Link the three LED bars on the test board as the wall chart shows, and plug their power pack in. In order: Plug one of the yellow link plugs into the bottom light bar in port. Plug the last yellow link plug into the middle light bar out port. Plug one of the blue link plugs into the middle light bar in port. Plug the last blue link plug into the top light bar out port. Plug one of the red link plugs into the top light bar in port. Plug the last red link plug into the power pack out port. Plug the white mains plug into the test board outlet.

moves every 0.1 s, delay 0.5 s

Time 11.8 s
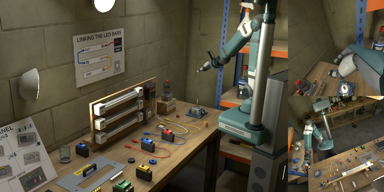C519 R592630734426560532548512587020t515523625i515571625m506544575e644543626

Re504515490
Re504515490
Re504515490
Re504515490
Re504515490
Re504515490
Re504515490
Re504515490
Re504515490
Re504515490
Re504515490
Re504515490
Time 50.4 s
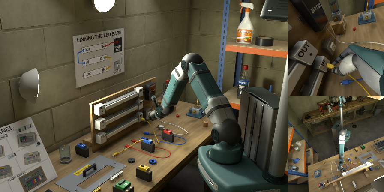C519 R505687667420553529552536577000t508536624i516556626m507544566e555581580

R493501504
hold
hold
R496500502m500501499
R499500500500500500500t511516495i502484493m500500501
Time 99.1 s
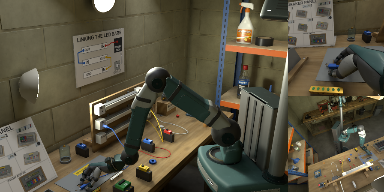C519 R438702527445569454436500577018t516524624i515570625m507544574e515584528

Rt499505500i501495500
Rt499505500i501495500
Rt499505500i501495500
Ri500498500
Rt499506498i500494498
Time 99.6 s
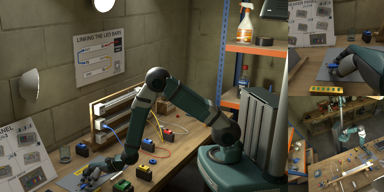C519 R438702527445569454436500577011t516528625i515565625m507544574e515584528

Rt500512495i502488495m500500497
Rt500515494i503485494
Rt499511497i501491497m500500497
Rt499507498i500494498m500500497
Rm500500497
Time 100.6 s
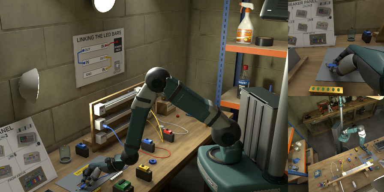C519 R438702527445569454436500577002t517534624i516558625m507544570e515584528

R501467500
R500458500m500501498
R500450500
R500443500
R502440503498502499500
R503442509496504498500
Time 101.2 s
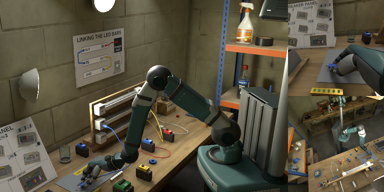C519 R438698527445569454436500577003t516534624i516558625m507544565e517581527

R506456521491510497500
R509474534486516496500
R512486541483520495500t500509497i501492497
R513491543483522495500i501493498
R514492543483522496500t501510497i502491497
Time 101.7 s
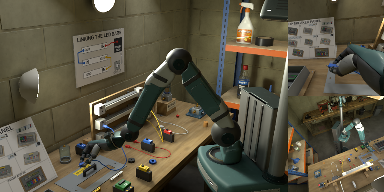C519 R439671528445569454437501577003t516534624i516559625m507545563e536564526

R514492543484522497500t501511496i502489496
R516492542484522497500t501513496i502487495
R518492541484523497500t501514495i502486495
R519492540485523497500t501516494i502485494
R519492540485523497500
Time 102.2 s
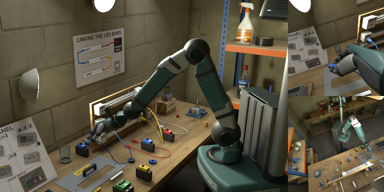C519 R443657544436562455462526589003t516534624i516559625m507545563e550557528

R520492539485523498500
R522492537486524498500
R521492537486523498500
R519492537487523498500
R512493536489521499500
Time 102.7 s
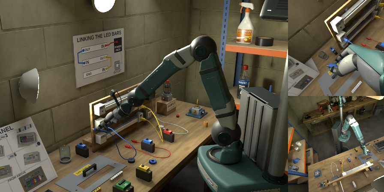C519 R451652565422554467501553585002t516535624i516558625m507545563e557555531

R505495534491518499500
R496498528494512499500
R490501521497506500500
R492501512t501514496i502486495
Rt501509498i502491497
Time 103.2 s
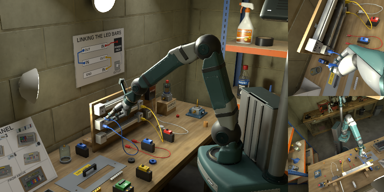C519 R461648585415551489535572560002t516535624i516558625m507545563e561554533

Rt501506499i501493498
R501500500500500500500
hold
Ri501493498
hold
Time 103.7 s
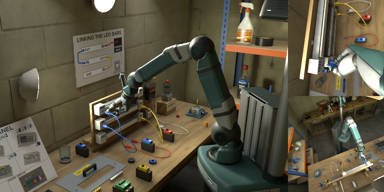C519 R459647598414551501546577545002t516535624i516558625m507545563e556556538

hold
hold
hold
R499500500500499499500
R498500501
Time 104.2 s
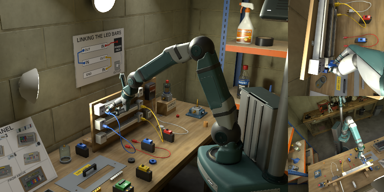C519 R460647598414551501546577545003t516534624i516559625m507545563e556556538

R498500501500498498500
R498499501500498498500
R498499501500498498500
R498499501
R498499502500499498500
R497499502500499498500
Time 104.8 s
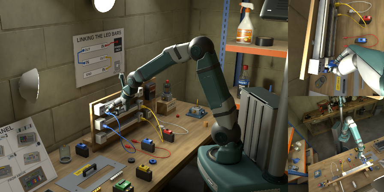C519 R459647598415552500546576545003t516534625i516559625m507545563e556556538

R496500502500499499500
R494500503
R493500504
R494500504
R496500503t500508498i501492498
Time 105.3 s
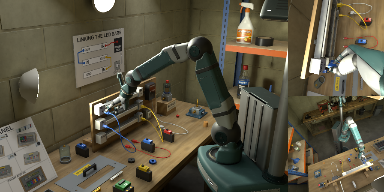C519 R458647599416555497547575547003t516534625i516559625m507545563e554557539

Rt502510497i502490497
Rt503511497i502488496
Rt503512496i502486495
Rt503513495i502485494
Rt504515495i503483494
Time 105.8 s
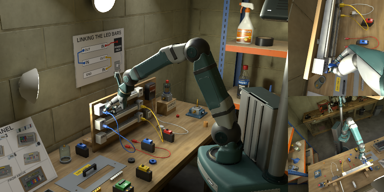C519 R456647600417556496548574547003t516534624i516559625m507545563e552558541

hold
Ri503484494
Rt504518493i503481492
Rt504523491i504477489
R498499501i505476489
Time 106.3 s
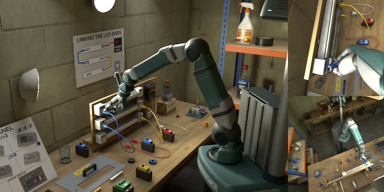C519 R456647601417556496548574547002t515535624i516559625m507545563e552558541

R497499502t505523490
R496499503t505524490
R495500503
R494500504
R493499505
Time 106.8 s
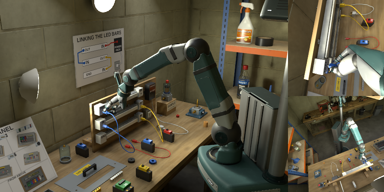C519 R456647601417556496548574547001t515535624i516558625m507545563e552558541

R492499505
hold
hold
Rt508522491
hold
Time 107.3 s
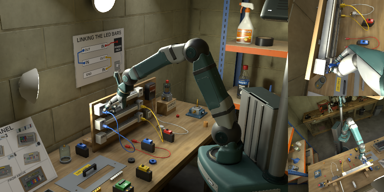C519 R455646601417556496548574547001t515536624i516558625m507545563e551559541

hold
R497500502500500500500t503512496i502487495
R501499500t499500500i500500501
R502499500t499498500i500502500
Rt499497500i500502500
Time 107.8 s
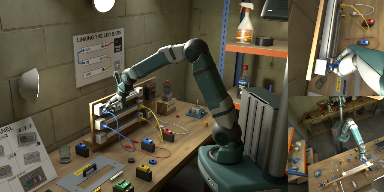C519 R455646601417556496548574547001t514536623i516559625m507545563e551559542

R502500499501500501500
R502501497502500502500
R503501497502500503500m500500502
R503502497502501503500t501499500i500501500m500499505
R503502497502501503500
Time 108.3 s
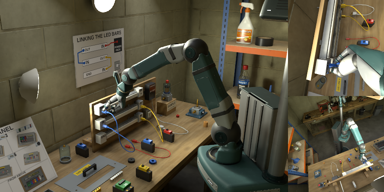C519 R455646602417556496548574547004t514534624i516561626m507545563e551559542

R503501497502500503500m500499505
R503501497502500503500t501499501m499499505
R503501498502500503500m499500505
R503502498502500503500m500499503
R503501498501501503500m500500502
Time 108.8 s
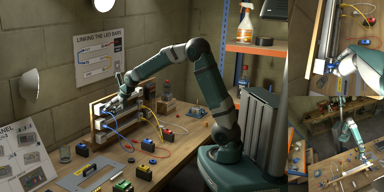C519 R456647600415552498545575549006t514532624i516563626m507544566e553558540

R503501497501501503500m500500502
R503501497502500503500
R503502497502500503500
R503501498502500503500
hold
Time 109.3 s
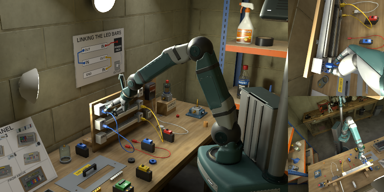C519 R457647599412547500541575552007t515531625i516563626m506543573e555557539

hold
hold
hold
hold
hold
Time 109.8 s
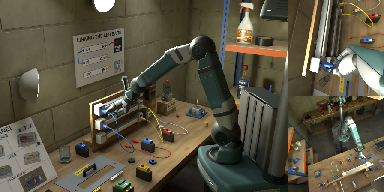C519 R459647598410543502537576554007t515531625i516563626m506543574e557556537

R500499501
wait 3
Rt500506500i500494500
hold
Rt500506500i501494500
Rt500506500i501494500
Rt500506500i501494500
Rt500504498i500495498
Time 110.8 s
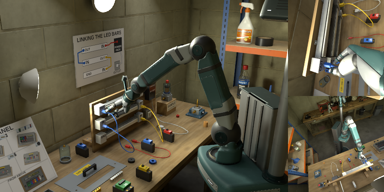C519 R459647598410543502537576554007t515531625i516563626m506543574e557556537

Rt501513496i502487496m500500498
R500500500t502519493i503481493m500500497
R499499500t502522493i503481493m500500497
R497499502t502519494i503484494m500500497
R494499503t501515496i501489496m500500497
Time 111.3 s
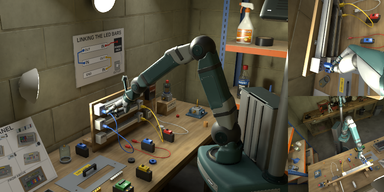C519 R459647598410543502537576554000t515538626i516556627m506543574e557556537

R492499504t501517495i499487495m500500497
R492500503t503519494i501485494m500500497
Rt504520494i503482493m500500497
R493501502t505521493i504480492m500500497
Rt505522493i504479492m500500497
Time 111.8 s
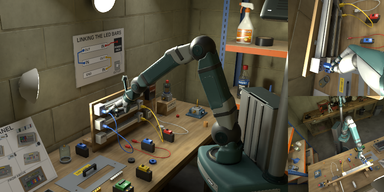C519 R459647598410543502537576554000t514537626i519552626m506543570e557556537

Rm500501498
Rm500501498
hold
hold
R496500501t504518493i503483493m500501501
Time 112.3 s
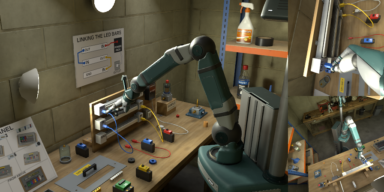C519 R458647599410543502537576553000t512539625i516554626m506543565e556556538

R498500500t504505497i501496498m500500505
R499500500500500500500t503489499i499511500m500498508
Rt502484499i499516499m500499506
Rt502484499i499517499
Rt500491500i499510499m500500502
R500500501t500497500i500503500m500500502
Ri500499500m500500502
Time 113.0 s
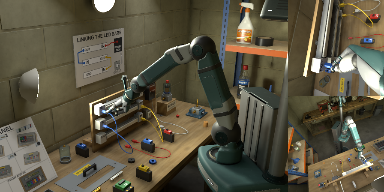C519 R458647599410543502537576554000t513538625i516555626m506545565e557556538

R500500500t500501500m500500502
Ri500499500
R505496499t500499500i500501500
R514490499500502500500
R526486502501502500500
